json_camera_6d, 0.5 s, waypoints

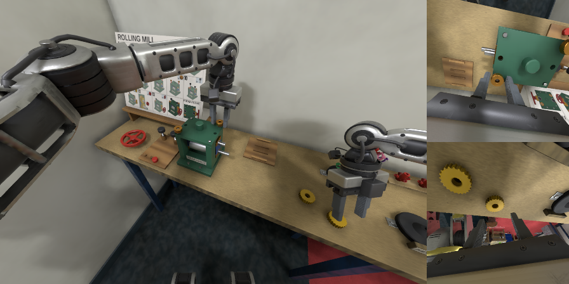R 355 187 373, 6 97 24, 99 -8 8, 55. L 21 -69 480, 0 72 69, -89 -31 32, 33. Base. Camera 1291, 0 -72 -70
{"right": {"position": [0.355, 0.187, 0.373], "rotation": [-0.102, -0.238, 0.966, 0.993, -0.082, 0.084], "gripper": 0.055}, "left": {"position": [0.021, -0.069, 0.480], "rotation": [-0.449, 0.619, -0.644, -0.893, -0.312, 0.323], "gripper": 0.033}, "base": [0.000, 0.000, 0.000]}

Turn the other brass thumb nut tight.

{"right": {"position": [0.355, 0.187, 0.373], "rotation": [-0.102, -0.238, 0.966, 0.993, -0.082, 0.084], "gripper": 0.055}, "left": {"position": [0.021, -0.069, 0.480], "rotation": [0.292, 0.663, -0.690, -0.956, 0.203, -0.210], "gripper": 0.034}, "base": [0.000, 0.000, 0.000]}
